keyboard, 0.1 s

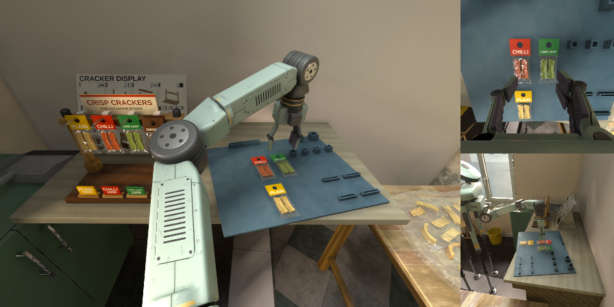R 174 361 553, -1 100 9, 98 -1 21, 71. Base. Head -20 36. Camera 491, 0 59 81, 100 0 0

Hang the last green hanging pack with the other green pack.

> d8 f12 w4 k2
